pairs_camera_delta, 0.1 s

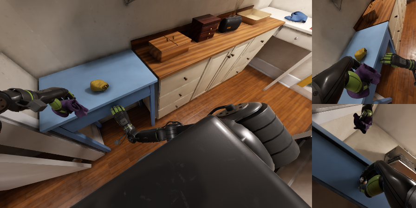R -280 40 693, -60 -55 58, -12 -65 -75, 11, tips 15 30 124, 21 59 126, 4 53 126, -12 54 122, -28 56 109. L -369 14 457, 0 55 84, -17 82 -54, 15, tips 15 -28 124, 21 -58 126, 4 -59 125, -13 -52 122, -28 -54 109. Base. Camera 641, 0 -54 -84

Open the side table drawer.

R: position x=+0 y=+0 z=+0 rotation rx=+0.0 ry=+0.0 rz=-0.1 grip=-11 thumb thumb_x=+2 thumb_y=+26 thumb_z=-9 index index_x=-1 index_y=-14 index_z=-5 middle middle_x=+1 middle_y=-3 middle_z=-3 ring ring_x=+0 ring_y=-2 ring_z=+0 little little_x=+0 little_y=-3 little_z=+0 | L: position x=+0 y=+0 z=+0 grip=-3 thumb thumb_x=+0 thumb_y=-2 thumb_z=+0 index index_x=+0 index_y=+1 index_z=+0 middle middle_x=+0 middle_y=+1 middle_z=+0 ring ring_x=+0 ring_y=+0 ring_z=-1 little little_x=+0 little_y=+0 little_z=+0 | base forward=+0 left=+0 turn_left=+0.0
